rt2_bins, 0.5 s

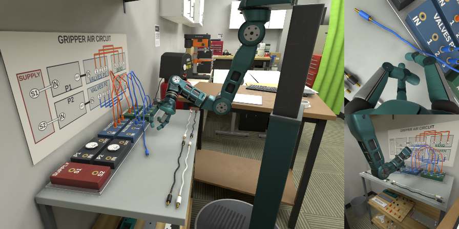R 416 240 925, 29 40 -87, 75 -66 -5, 27, tips 0 29 107, 16 9 152, -16 9 152. Base. Camera -162 966 1350, 52 -78 -36, -83 -56 0

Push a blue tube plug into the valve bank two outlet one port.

0 104 196 129 149 226 122 208 128 128 128 128 128 128 128 128 128 128 128 128
